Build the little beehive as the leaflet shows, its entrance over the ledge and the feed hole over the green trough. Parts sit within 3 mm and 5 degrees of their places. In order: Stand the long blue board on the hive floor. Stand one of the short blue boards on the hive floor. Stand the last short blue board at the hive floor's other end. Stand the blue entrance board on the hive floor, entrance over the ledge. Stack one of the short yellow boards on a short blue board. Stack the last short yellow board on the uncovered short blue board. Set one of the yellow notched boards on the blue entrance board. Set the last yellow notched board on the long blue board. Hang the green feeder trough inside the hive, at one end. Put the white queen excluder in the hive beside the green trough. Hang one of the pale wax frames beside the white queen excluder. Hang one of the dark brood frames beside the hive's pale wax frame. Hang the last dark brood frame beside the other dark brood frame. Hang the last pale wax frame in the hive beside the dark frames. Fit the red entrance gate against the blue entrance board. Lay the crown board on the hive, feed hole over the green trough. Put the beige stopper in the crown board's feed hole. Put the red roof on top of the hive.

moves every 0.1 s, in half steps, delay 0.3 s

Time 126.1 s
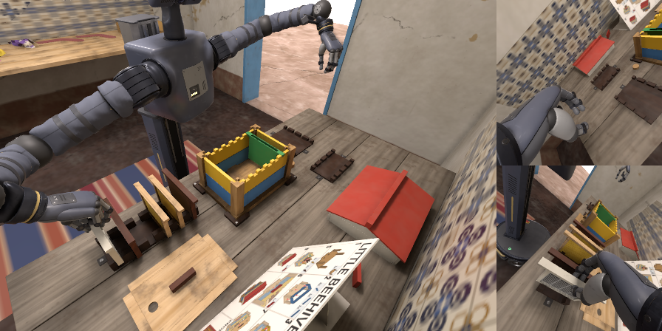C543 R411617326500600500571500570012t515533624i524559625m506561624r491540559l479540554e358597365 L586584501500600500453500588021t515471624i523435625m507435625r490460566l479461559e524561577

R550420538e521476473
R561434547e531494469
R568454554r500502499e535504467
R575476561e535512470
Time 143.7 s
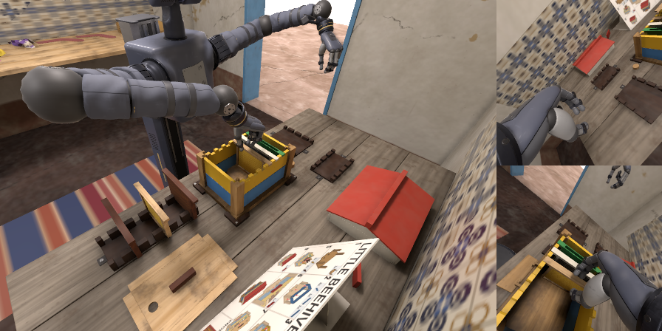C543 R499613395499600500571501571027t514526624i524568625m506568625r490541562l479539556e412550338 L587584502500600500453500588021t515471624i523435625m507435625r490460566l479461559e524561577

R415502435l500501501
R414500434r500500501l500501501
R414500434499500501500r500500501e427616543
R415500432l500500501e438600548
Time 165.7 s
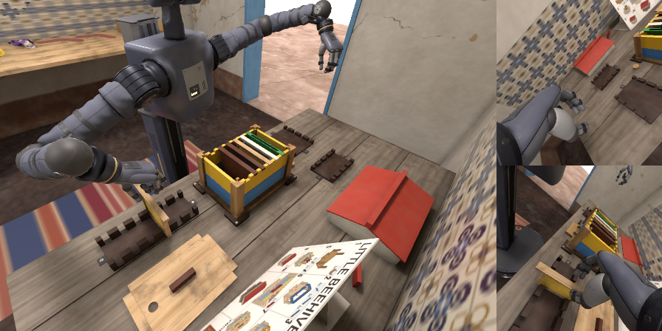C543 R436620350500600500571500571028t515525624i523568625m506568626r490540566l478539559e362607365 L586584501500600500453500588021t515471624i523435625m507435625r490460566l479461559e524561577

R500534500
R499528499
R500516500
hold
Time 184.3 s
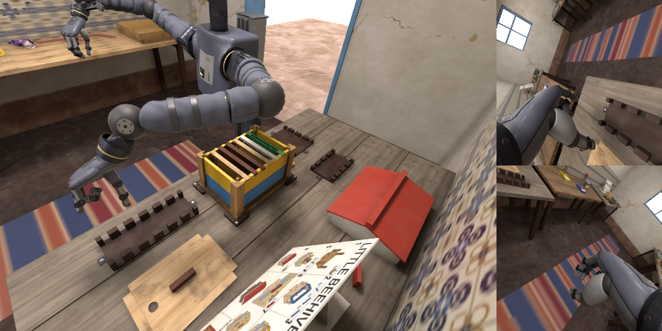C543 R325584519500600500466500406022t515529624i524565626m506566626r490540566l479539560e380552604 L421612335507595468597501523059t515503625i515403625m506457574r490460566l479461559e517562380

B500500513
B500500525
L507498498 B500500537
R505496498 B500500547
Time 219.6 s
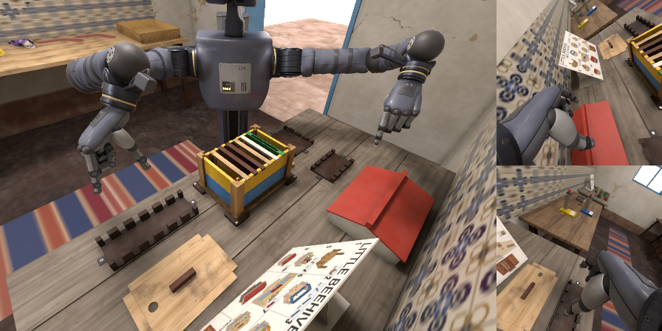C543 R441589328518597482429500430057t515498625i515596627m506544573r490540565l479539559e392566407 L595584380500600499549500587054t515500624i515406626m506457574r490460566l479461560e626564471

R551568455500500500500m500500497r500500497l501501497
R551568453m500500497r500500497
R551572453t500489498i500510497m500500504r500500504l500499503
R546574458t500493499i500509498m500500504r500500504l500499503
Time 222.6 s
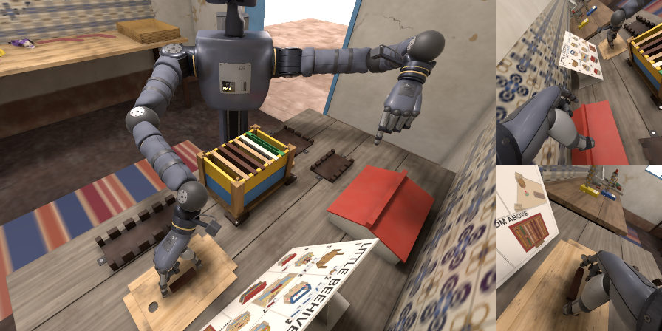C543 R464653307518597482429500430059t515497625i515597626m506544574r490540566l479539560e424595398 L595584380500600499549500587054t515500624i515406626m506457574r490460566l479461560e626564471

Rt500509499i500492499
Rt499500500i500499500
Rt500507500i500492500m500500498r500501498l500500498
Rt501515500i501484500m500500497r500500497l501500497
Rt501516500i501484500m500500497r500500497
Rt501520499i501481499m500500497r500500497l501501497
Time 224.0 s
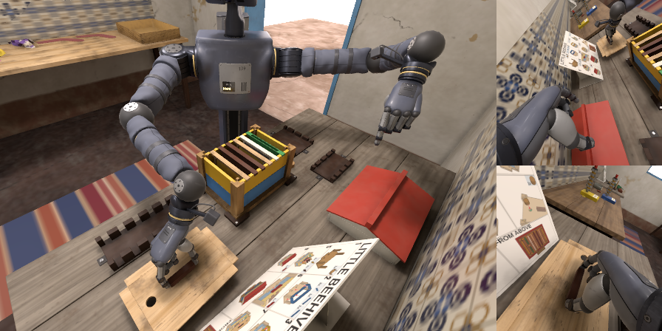C543 R465639309520596482433500426043t515506625i515586626m506544566r491540559l479540553e417586397 L595584379500600500549500587054t515500624i515406626m506457574r490460566l479461560e626564471

R515416536500464500500m500501499r499501499l500501499e463466509
R515436538502464500500e465474510
R515464536502464500500e468490512
R516486533500462498500r500502499e468498512
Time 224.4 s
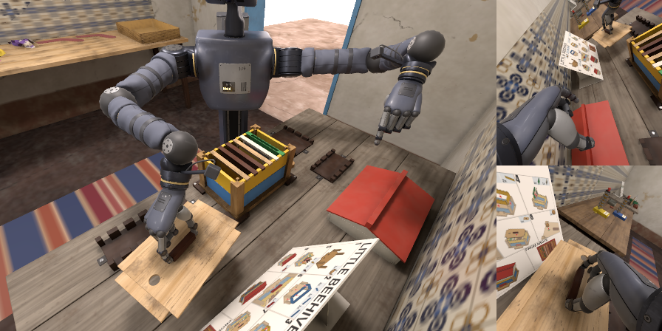C543 R468617316523597487453500412043t515506625i515586625m506544563r490541556l478541551e407578399 L595584379500600500549500587054t515500624i515406626m506457574r490460566l479461560e626564471

R517496535500462498500
R515498536500464500500
R515498536500464500500
R517500535502464500500
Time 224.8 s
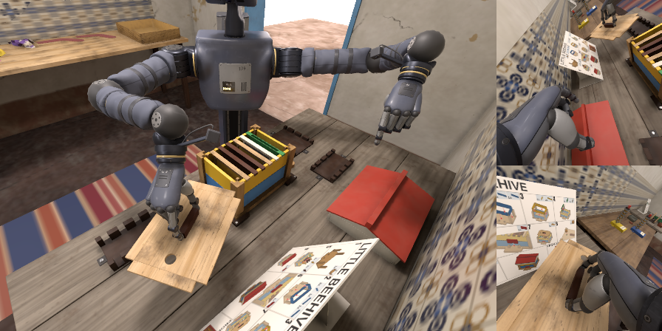C543 R471610324525597495480500402044t515506625i515586625m506545563r490543556l478542551e400576402 L595584379500600500549500587054t515500624i515406626m506457574r490460566l479461560e626564471

R517500537502464500500
R517498535500464500500
R517498535500462500500
R517500537500462500500
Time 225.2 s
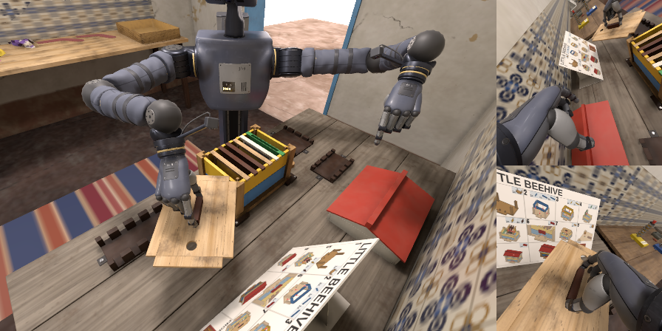C543 R475610332526597502508500400044t515506625i515586625m506545563r490543556l478542551e396578404 L595584379500600500549500587054t515500624i515406626m506457574r490460566l479461560e626564471

R517500535500464498500
R517498535501464498500
R517498537502464500500
R517500537500464500500e500502500
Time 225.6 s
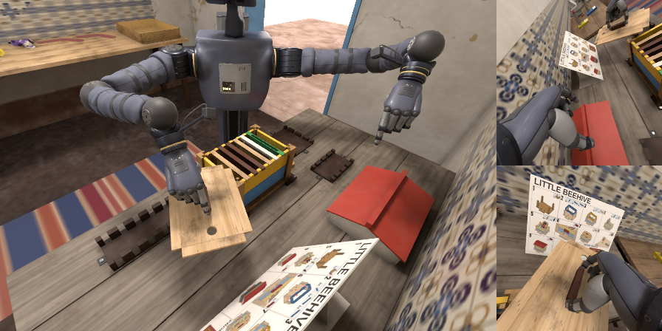C543 R479610341524597509536500407044t515506625i515586625m506545563r490543556l478542551e393580405 L595584379500600500549500587054t515500624i515406626m506457574r490460566l479461560e626564471

R517500537500464500500e500500500
R517498535500462500500
R517498535500462500500
R518498535500464500500
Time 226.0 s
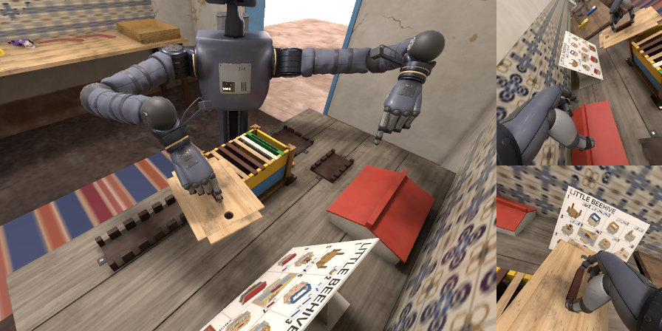C543 R482610349521597516560500420044t515506625i515586625m506545563r490543556l478542551e393581406 L595584379500600499549500587054t515500624i515406626m506457574r490460566l479461560e626564471

R519500537500464500500
R517500537502464500500
R517498537502464500500
R517498537500464500500
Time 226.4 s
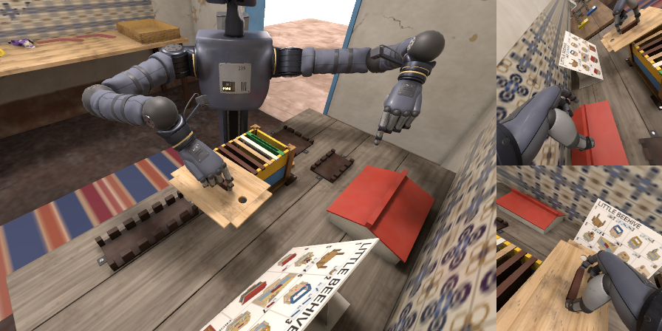C543 R486610357515597520580500440044t515506625i515586625m506545563r490543556l478542551e395583405 L595584379500600500549500587054t515500624i515406626m506457574r490460566l479461560e626564471

R517498537500464500500
R519498537500464500500
R519500537500464500500
R517500537500462500500e524502490
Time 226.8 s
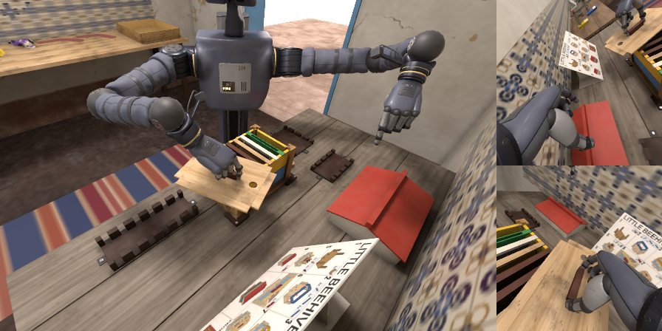C543 R490610365509597524594500465044t515506625i515586625m506545563r490543556l478542551e399585403 L595584379500600500549500587054t515500624i515406626m506457574r490460566l479461560e626564471

R517498537500462500500e524498490
R516498533502466500500e526498490
R511500520502480500500
hold
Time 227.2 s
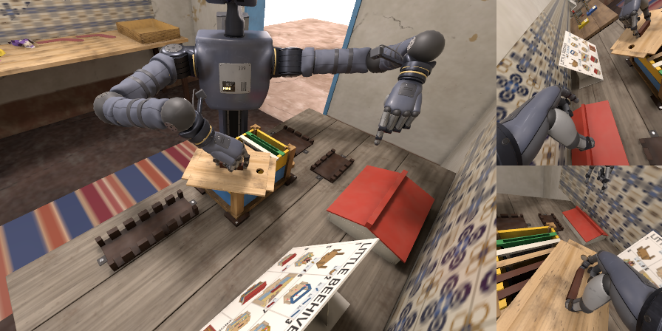C543 R494610374502597525600500493044t515506625i515586625m506545563r490543556l478542551e405585401 L595584379500600500549500587054t515500624i515406626m506457574r490460566l479461560e626564471

hold
R498498500
hold
hold
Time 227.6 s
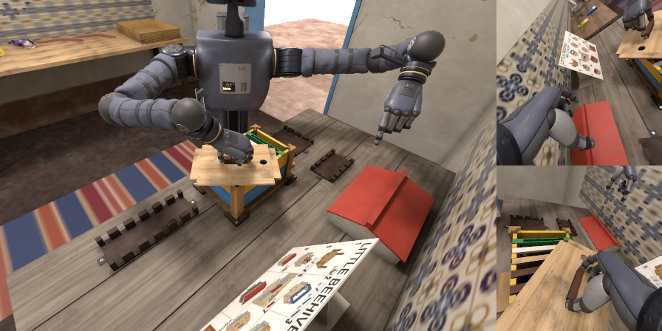C543 R495610377499596526600500506044t515506625i515586625m506545563r490543556l478542551e407585400 L595584379500600500549500587054t515500624i515406626m506457574r490460566l479461560e626564471

R508500517500484500500
R514500534500468500500
R519498539500464500500
R519498537500464500500
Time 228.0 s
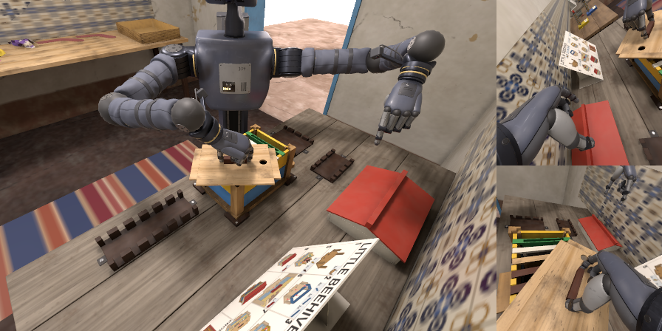C543 R496610379498596526599500510044t515506625i515586625m506545563r490543556l478542551e408586400 L595584379500600500549500587054t515500624i515406626m506457574r490460566l479461560e626564471

R517498539500462500500
R517498539500462500500
R517498537500464500500
R519498537500464500500
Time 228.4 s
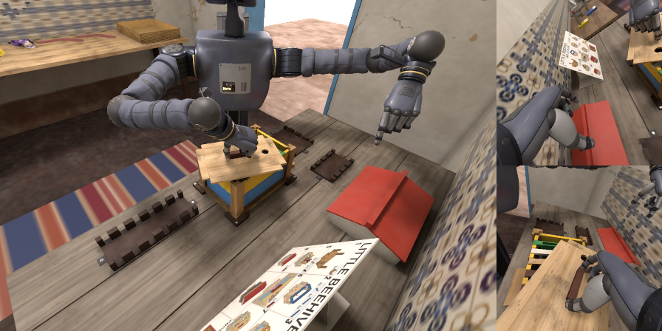C543 R500610387490597524593500538044t515506625i515586625m506545563r490543556l478542551e416586397 L595584379500600500549500587054t515500624i515406626m506457574r490460566l479461560e626564471

R517500535500466500500
R514500534500470500500e534490494
R510498524500478500500e522492497
R505498513500488500500
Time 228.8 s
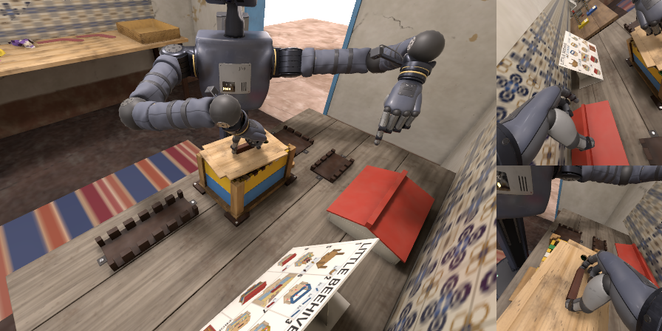C543 R503610395484597521579500562044t515506625i515586625m506545563r490543556l478542551e425587396 L595584379500600500549500587054t515500624i515406626m506457574r490460566l479461560e626564471

hold
hold
hold
R502500501502500501500
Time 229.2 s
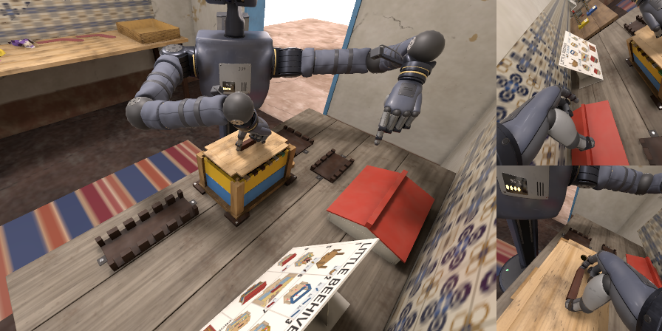C543 R505610398482597519571500570044t515506625i515586625m506545563r490543556l478542551e428586396 L595584379500600500549500587054t515500624i515406626m506457574r490460566l479461560e626565471

R502502501503498505500
R502504501503498505500
R500504500503500503500
R498510500
R500512500
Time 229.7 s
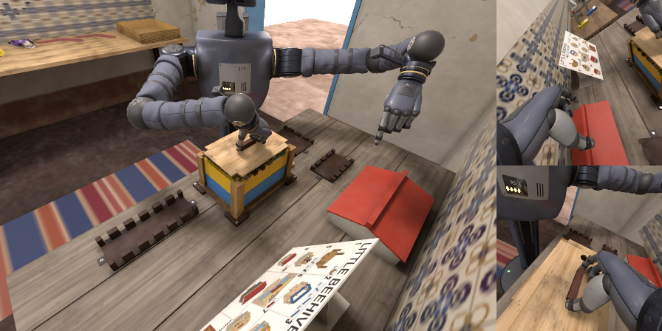C543 R505611399480596520571500571044t515506625i515586625m506545563r490543556l478542551e430586396 L595584379500600499549500587054t515500624i515406626m506457574r490460566l479461560e626565471

R500512500
R502508500
R503504497
R503502495
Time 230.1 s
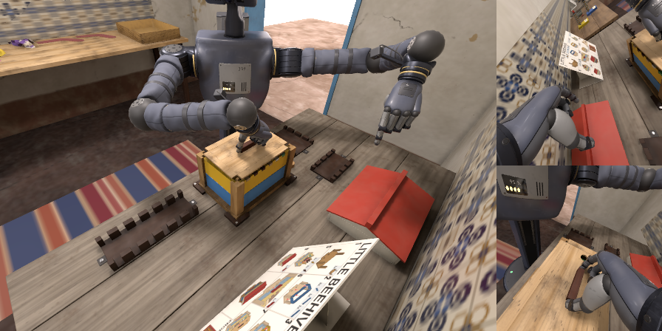C543 R505613399479595521571500570044t515506625i515586625m506545563r490543556l478542551e430587396 L595584379500600499549500587054t515500624i515406626m506457574r490460566l479461560e626565471

R501504498498500499500
R500506502495500495500
R499504502495500495500
R498504500495500497500
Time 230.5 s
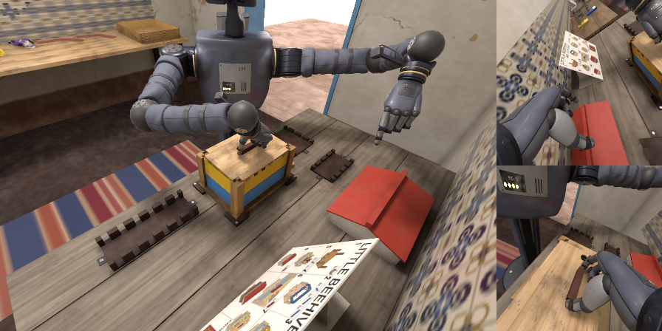C543 R505614398479595521571500570044t515506625i515586626m506545563r490543556l478542551e430588396 L595584380500600499549500587054t515500624i515406626m506457574r490460566l479461560e626565471

hold
R500500500500500498500
hold
Rt500519498
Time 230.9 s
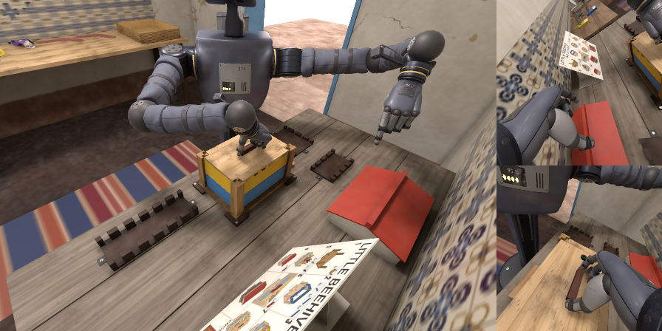C543 R505616398481597518571501571044t515506625i515586625m506545563r490543556l478542551e428589396 L595584380500600500549500587054t515500624i515406626m506457574r490460566l479461560e626565471

R500500500t499515499i501486499 Lt500495500i500503500
Rt500505500i501495500 L497500503500504500500t500487500i500511500
R500498500t500499500i500501500 L492500508500508500500i500511500
R500490500t500498500i500502500 L482500519500518500500t500489500i500510500
R500476500t500497500i500503500 L472500529500530500500t500498500i500502500
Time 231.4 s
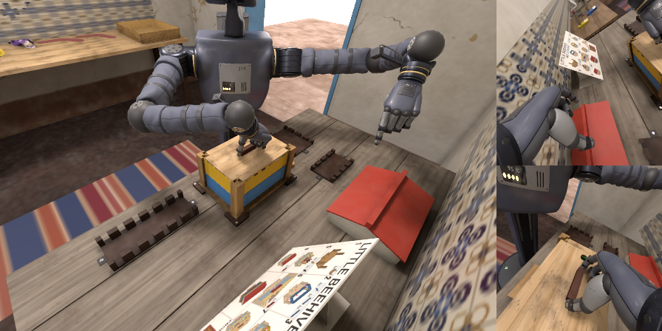C543 R505616398482597518571500571044t515506625i515586625m506545563r490543556l478542551e428589396 L595584380500600499550500587050t515498624i515408626m506457574r490460566l479461560e626565471

R496446499500502500500t500496500i500504500 L465500535500536500500t501491499i501508499m500500498r500500498l500500499
R487418497500506500500t500495500i500506500m500499505r500498504l500498504e493454496 L463498535500536500500t500502500i500501500m499500500r500500501l499500500
R471408490498514499500t500498500i500504500m500498507l500499503e471450499 L463498535500538500500t500493499i500509499m500500499r500500499l500500499
R453410484498520499500t500499500m500499507r500498507l501498506e453454503 L463500535500538500500t500501500i499500500m500500501r500500501l500500501
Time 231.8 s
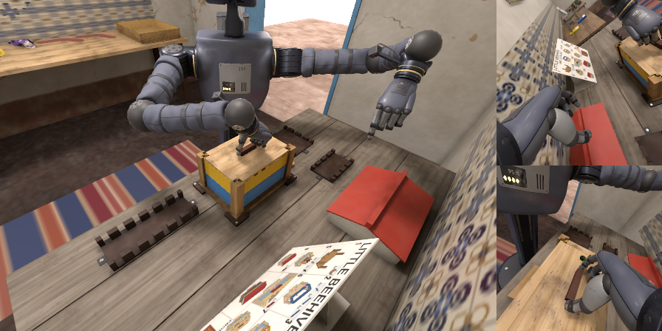C543 R505612398482597518571500570049t515503625i515589625m506545563r490543556l478542551e428586396 L590584384500600499564500577033t515486624i515419626m506457574r490460566l479461559e626565472

R438418480498528499500m500500506r500500504l501499504e436462507 L461500534502538500500t500493499i500507499m500500499r500500499l501500500
R430430475497532497500r500500504l501499504e427470513 L461500536502538500500t500502501i500497501m500500501r500500501l500500501
R426456472495534497500e417480522 L463500535500536502500
R422482473495536497500m500500501r500500502l500500502 L463500535500536502500i500496500
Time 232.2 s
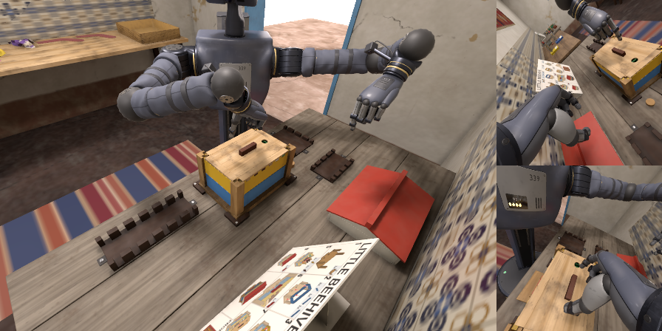C543 R498592396485597518579500561053t515500625i515594625m506543571r490541562l478539556e419576396 L582584392500600499583500556026t515482624i515425625m506457574r490460566l479461559e626565472

R422494473496536499500 L463498535500538500500t500501500
R423498471496536499500r500499501 L463500533502538500500
R424502473496536499500r500499501 L465514535502536500500
R422500475494536499500 L465530535500536500500
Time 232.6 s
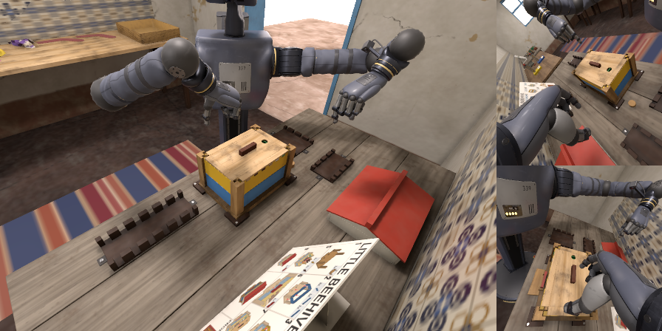C543 R481584390493598518593500538054t515500625i515594625m506543574r490541565l479539559e400574402 L574584400500600499596500530029t515483625i515423625m506457574r490460566l478461560e626565471

R424500475494536499500 L465556535500536500500
R424500473494534499500 L465582533500536500500
R424500473496534501500e442498549 L467596533500536500500
R424500473496536501500e446494550 L469600532500534500500
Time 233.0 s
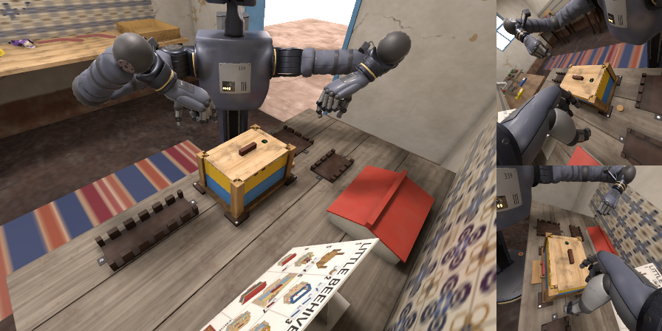C543 R464584384498599515599500510054t515500625i515594625m506543574r490540566l478539560e384575411 L566589408500600499600500501029t515483624i515423625m506457574r490460566l478461560e626567469

R424500475494536501500e452496550 L469598532500534502500e498512490
R424500475494536501500e458496547 L467598533500534500500
R424500473494536501500 L468598530500532500500
R424500473495536503500 L471598527500530500500
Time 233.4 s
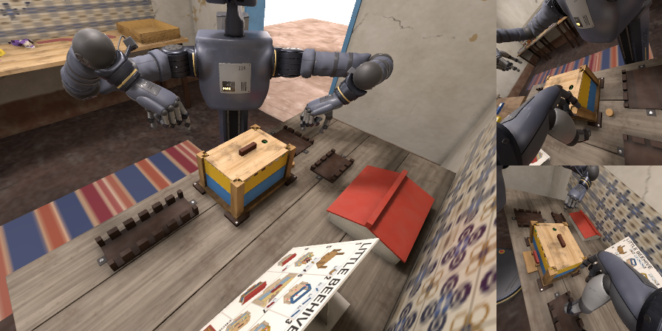C543 R447584377502599511599500483054t515500625i515594625m506543574r490540566l478539560e372575422 L558610415500600499597500474029t515483624i515423625m506457574r490460566l478461560e626571468

R426500474495536503500 L480598519500522500500
R426500474495536503500 L488590511500512500500
R426500474495536503500 L495564505
R426498474495536503500 L499534502
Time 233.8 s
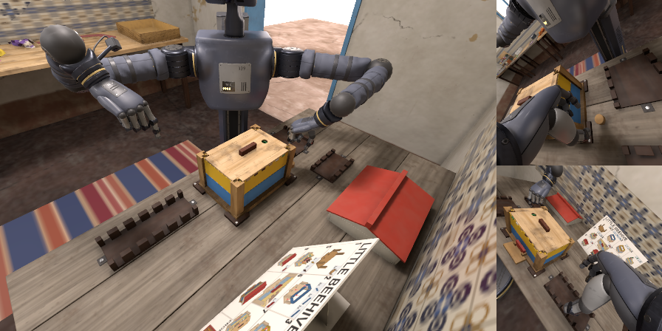C543 R431584371503600506590500456054t515500625i515594625m506543574r490540566l478539560e365575432 L551632421500600500588500452029t515483624i515423625m506457574r490460566l478461560e624576462

R428498474495534505500 L500514502
R435500476497530505500
R455500484497520503500
R475500491499512502500
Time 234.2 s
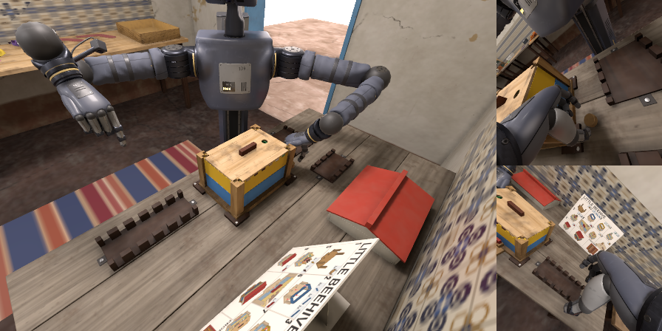C543 R414584365502600502574500433054t515500625i515594625m506543574r490540566l478539560e360574439 L550645423500600500586500449029t515483624i515423625m506457574r490460566l478461560e624579461

hold
R500500500
hold
hold
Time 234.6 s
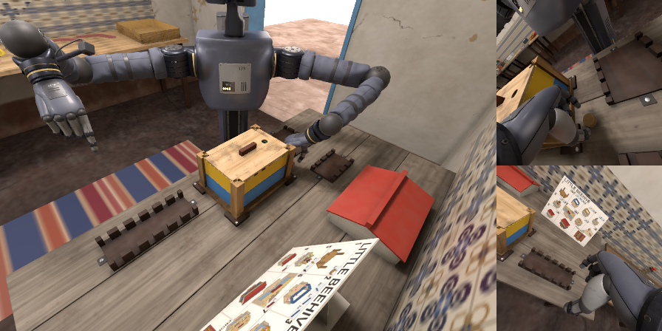C543 R405584362500600500564500424054t515500625i515594625m506543574r490540566l478539560e359574441 L550645423500600500586500449029t515483624i515423625m506457574r490460566l478461560e624579461

L500502500
L500506500
L500518500
L500526500
L500530500
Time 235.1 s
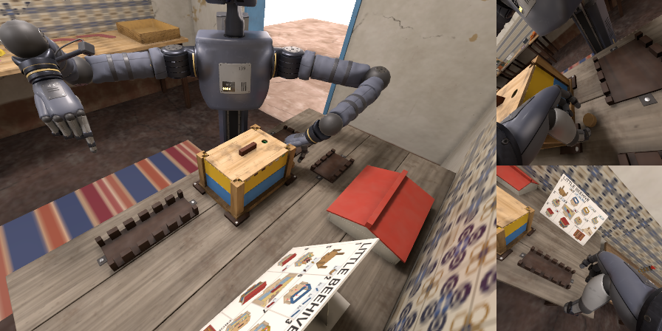C543 R405584362500600500565500424054t515500625i515594625m506543574r490540566l478539560e359574441 L550645423500600500586500449029t515483624i515423625m506457574r490460566l478461560e624579461

L500528500
L500520502
L500512502
hold
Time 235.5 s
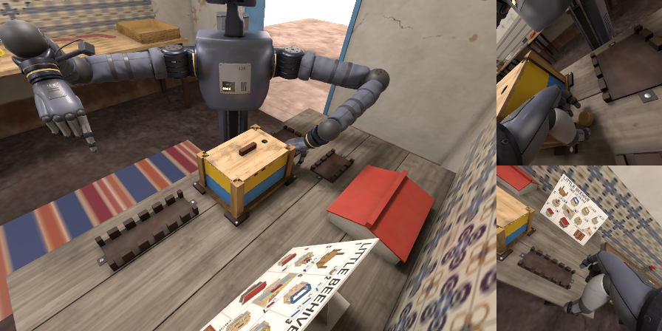C543 R405584362500600500565500424054t515500625i515594625m506543574r490540566l478539560e360574441 L550651422500600500586500449029t515483624i515423625m506457574r490460566l478461560e623581459

hold
Lt500495500i500503500
Lt500489500i500511500
Lt500496500i500506500
Lt500495499i500505499m500500499r500500499l501500499
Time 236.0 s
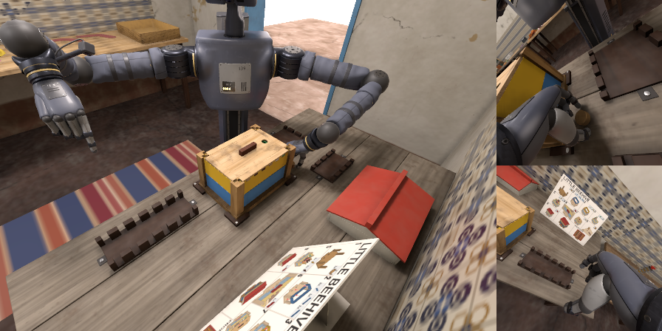C543 R405584362500600500565500424054t515500625i515594625m506543574r490540566l478539560e359574441 L550653423500600500586500449029t515483624i515423625m506457574r490460566l478461560e623582459

Lt500498500i500502500m500499500r499500500l501500500
Lt500497500i500503500
Lt501492499i501508499m500500498r500500498l500499498
Lt501485496i502515496m500500497r500500497l501500497
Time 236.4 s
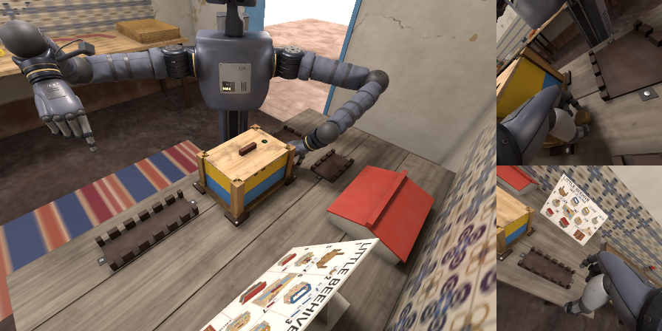C543 R405584362500600500565500424054t515500625i515594625m506543574r490540566l478539560e359574441 L550653423500600500586500449017t515475624i515431625m506457574r490460566l479461559e623582459

L500498500m500500497l501500497
L500492500t501485496i502515496m500500497r500500497l501500497
L500480500t501486496m500500497r500500497e500490500
L500452500m500500497r500500497l500500498e503478505
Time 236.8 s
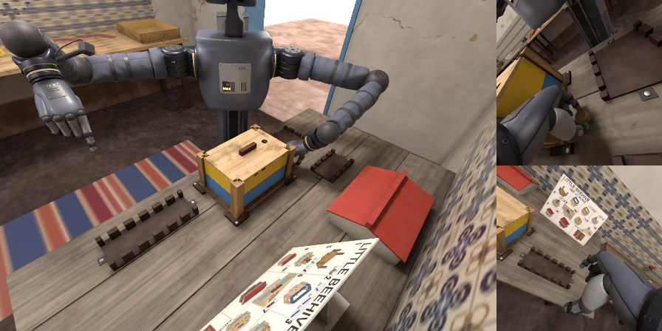C543 R405584362500600500565500424054t515500625i515594625m506543574r490540566l478539560e359574441 L550653423500600500586500449013t515472624i516433625m506456572r490460564l479461557e623582459

L500426500m500500497r500499497l500500498
L500408500
L499402502m500500497r500499497l500499498
L496402499
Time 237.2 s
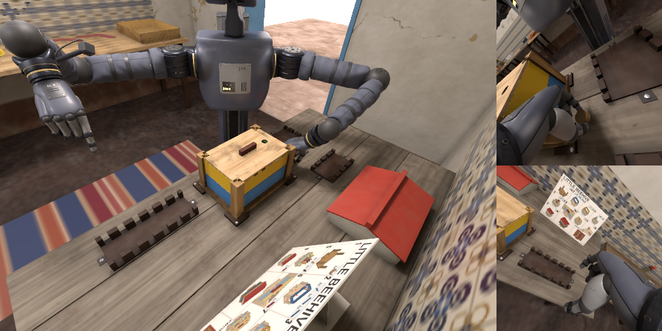C543 R405584362500600501565500424054t515500625i515594625m506543574r490540566l478539560e360575441 L551645423500600500586500449012t515472624i516434625m506456568r490460560l479461554e624578461

L486404495m500500497r500499498e495470489
L462416488t502486496m500499498l500499499e485468462
L438436482e473470439
L418462476r500499499l500499499e463478422
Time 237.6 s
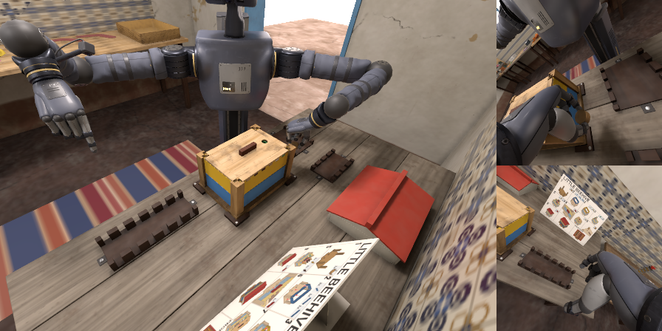C543 R405584362500600500565500424054t515500625i515594625m506543574r490540566l478539560e360574441 L550624422500600499586499449012t515472624i516434625m506456565r490459557l478460552e624572462

L409484472e456482418
L410496474500502502500e451482421
L421500478
L445500484
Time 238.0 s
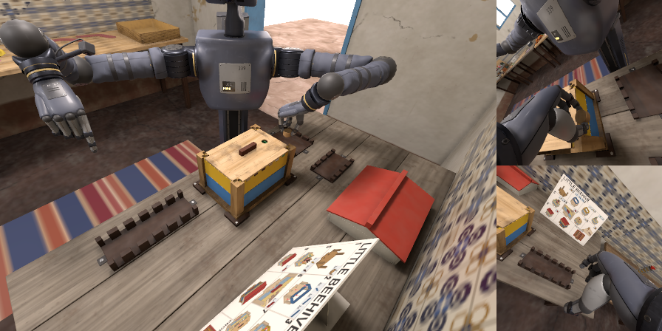C543 R405584362500600500565500424054t515500625i515594625m506543574r490540566l478539560e359574441 L535611418501600500586499449013t515472624i516434625m506455563r490458556l478459551e616567446

L471502492
L491502498
L500500500
hold
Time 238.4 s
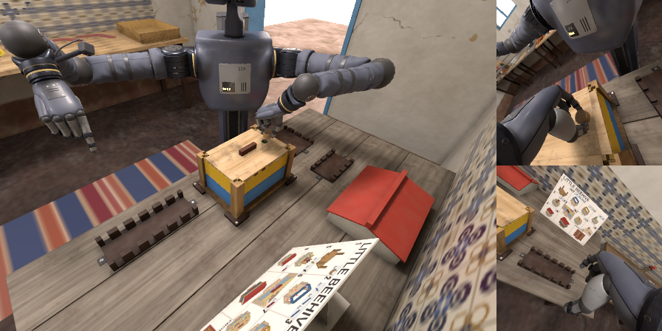C543 R405584362500600501565500424054t515500625i515594625m506543574r490540566l478539560e360575441 L520611414500600500586500448013t515472624i516434625m506455563r490458556l478458551e608565435

hold
L500500500499500502500
L502500500497500505500
L504502501494500508500
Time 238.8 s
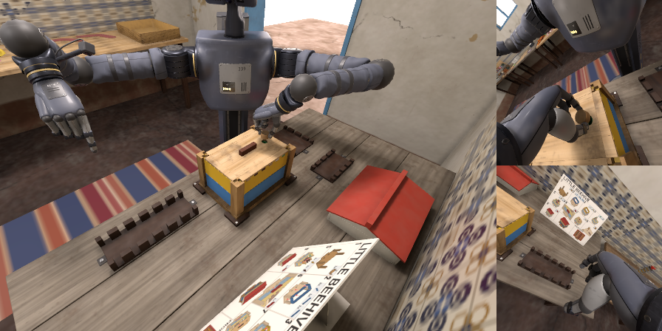C543 R405584362500600500565500424054t515500625i515594625m506543574r490540566l478539560e360575441 L520611414500600500586500449013t515472624i516434625m506455563r490458556l478458551e608565435

L504502501492500510500
L504502501494500510500
L502502500497500507500
L500506500
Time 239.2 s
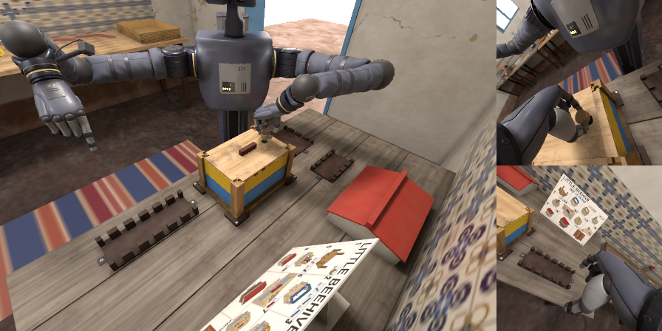C543 R405584362500600500565500424054t515500625i515594625m506543574r490540566l478539560e360575441 L520612413495600496586502448013t515472624i516434625m506455563r490458556l478458551e611567437

L500510500
L500516500
L500516500
L500512500
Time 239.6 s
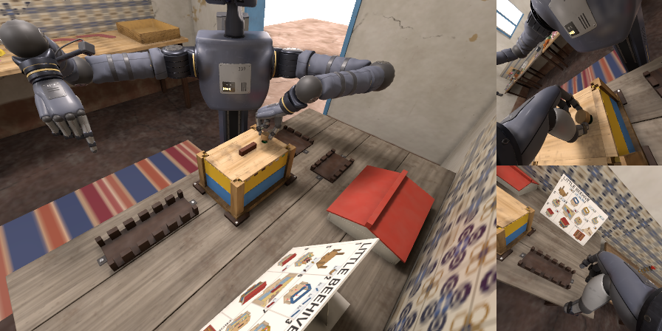C543 R405584362500600500565500424054t515500625i515594625m506543574r490540566l478539560e360575441 L520613413491599495586505448013t515472624i516434625m506455563r490458556l478458551e612568438

L500508500
hold
hold
Lt501493498i501507498
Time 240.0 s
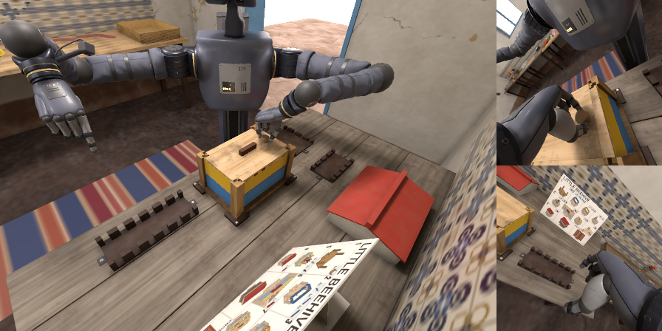C543 R405584362500600500565500424054t515500625i515594625m506543574r490540566l478539560e360574441 L520616413491599495586505448013t516472624i516434625m506455563r490458556l478458551e612569438

L500500500t500499500i500499500
Lt500501500i500498500
Lt500503500i500498500
L500496500t500503500i500497500
L500490502i500498500
L499482502t500502500m500501504r500502502l500501501
L499478502t500502500i500499500m500500506r500502506l501502505e500484502
L498482500i499499500m500500506l500501504
